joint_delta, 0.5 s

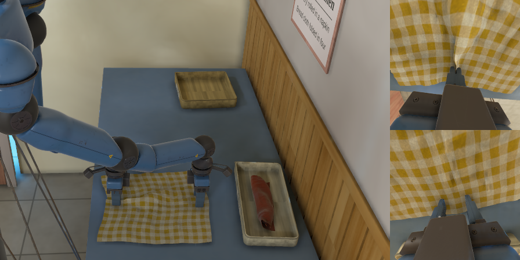R joints -26 43 36 0 -79 -148, 596 43 14, -1 0 -100, 10 99 0, 48. L joints -33 -12 113 0 -101 23, 315 65 13, 0 0 -100, -17 -98 0, 3. Torso joints 712. Base. Camera 259 -1218 1201, 19 80 -57, 98 -19 6

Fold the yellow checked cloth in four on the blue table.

R500504485500512501490 L501501498500501499503 B500500500
